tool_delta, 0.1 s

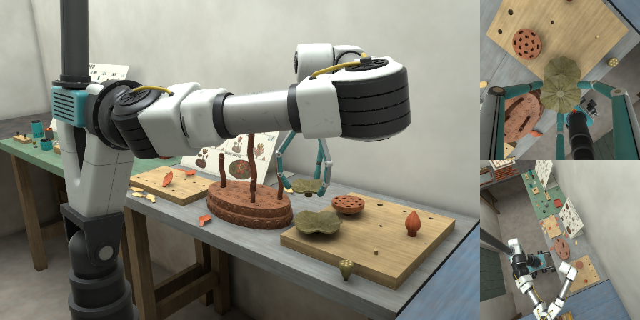R 150 384 976, -1 100 7, -55 5 -84, 82, tips 0 -47 199, 40 25 199, -41 24 199. Base. Camera 543, -1 31 95, 100 4 0

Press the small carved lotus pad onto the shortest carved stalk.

R422490476500499500485t500517498i476486496m524485496
